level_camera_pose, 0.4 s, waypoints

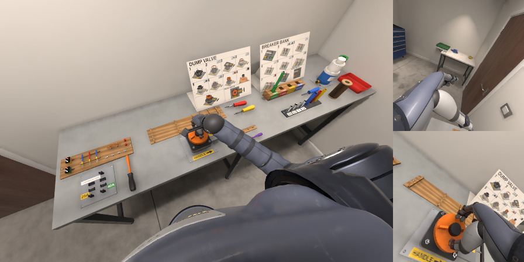R 8 616 392, 0 100 0, -36 0 93, 51, tips 15 14 124, 24 80 126, 6 80 126, -10 41 66, -21 40 59. L -506 150 99, -65 54 53, 63 0 78, 96, tips 15 12 123, 21 -106 124, 4 -106 125, -13 -107 122, -28 -104 102. Base. Head -22 57. Camera 1613, 0 84 54, 100 0 0
R502654348500600500464500593051t500500500i500500500m500500500r500500500l500500500 L374537275435554553563500578096t500500500i500500500m500500500r500500500l500500500 B500500500 E500500

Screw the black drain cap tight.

R510642349499600509459492591071t500490500i500509500m500510500l499500500 E501499
